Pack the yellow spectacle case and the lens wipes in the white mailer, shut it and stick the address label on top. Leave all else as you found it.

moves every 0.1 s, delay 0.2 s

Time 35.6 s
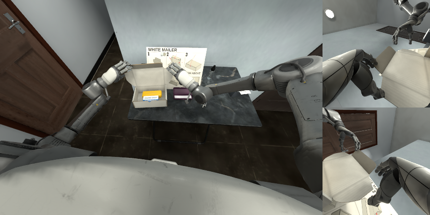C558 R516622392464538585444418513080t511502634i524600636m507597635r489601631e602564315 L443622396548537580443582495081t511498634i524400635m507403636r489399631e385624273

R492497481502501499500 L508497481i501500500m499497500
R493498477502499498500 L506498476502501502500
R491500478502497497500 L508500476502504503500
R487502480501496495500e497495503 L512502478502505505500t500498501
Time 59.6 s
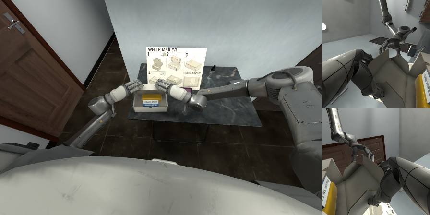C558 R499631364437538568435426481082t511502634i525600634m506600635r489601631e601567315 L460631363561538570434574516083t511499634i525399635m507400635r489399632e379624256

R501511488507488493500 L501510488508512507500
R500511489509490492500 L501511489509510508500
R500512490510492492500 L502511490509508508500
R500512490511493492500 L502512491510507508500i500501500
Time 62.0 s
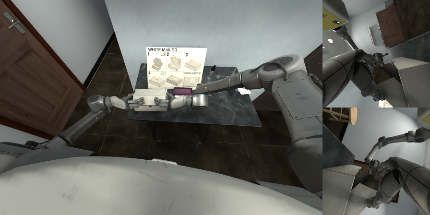C558 R498643355428522566430479431088t510497633i524600635m506602635r489603631e596565318 L460643355570522568429521567089t510504633i525398635m507398635r489397632e376621261

R496505499508507495500 L506504499507493505500t501492501
R495505500508509494500t501508501 L507504500508491505500
R493506501509513494500 L508505501509488506500t501490501i501500500
R492506502509516494500t501509502i502499501 L509506501509485506500
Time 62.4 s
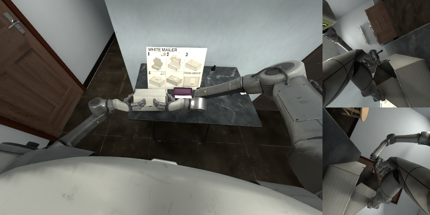C558 R497645356437518575423492437090t510496633i525602635m506602635r489603631e599569315 L461645355561519577421508561090t510504633i524398635m507398635r489397632e378623255

R492505502508517495500e511543477 L510505501508484505500t502489501
R495506501506514496500t502511502e507539478 L508505500506487504500t502489502
R497508498504507497500t501508501i499498500m500499500r500497500e502527485 L505508497503493503500t502488502
R498509496500502500500t501511501i499496500m500497500r500494500 L503508495499498501500t502487502
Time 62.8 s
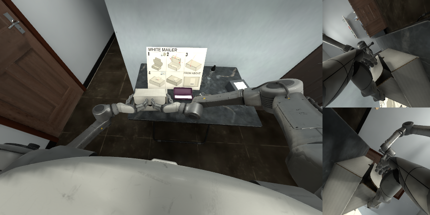C558 R495648357457514589410504456091t510495633i526602636m506602635r489603631e604585307 L463647357542513590410496543090t510504633i525398635m507398635r489397632e384628246

R499508495495499503500t500510501 L502508493495501497500t502486502
R499505496493499504500t500510501 L501505494493502496500t502485501
R499502498t500510501m500498500 L502502496t502485501i499500500
Rt500510501 Lt502485501
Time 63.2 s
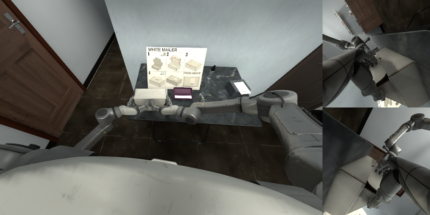C558 R495651356458516590409502458088t510496633i525600636m507601635r489597631e604587306 L463651356539515591408498540090t510504633i525398635m507397635r489397632e385629245

Rt500510501 Lt502485501
Rt500510501 Lt502484501
R500500498497499502500t500507501i499501500m499500500 L502500497498502498500
R501500497493497505500t500506501 L501501497493504496500
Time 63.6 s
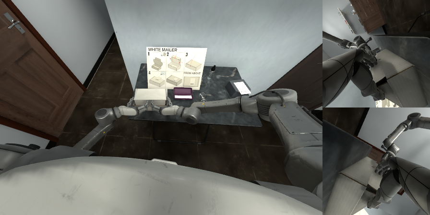C558 R496652356458517589409501458088t510496633i525599636m507601635r489597631e604587306 L463652355540517590408499540088t510502633i524398635m507397635r489397632e384628245

R501500497490496507500t500505501i500502500 L501501497489506494500t502484501
R501499497488496508500i500502500m500501501r500506500 L501499497488506492500
R501497498487497509500t501506501 L501496498487505491500t502486502
R501495499487497510500t501508501 L501495499487503490500
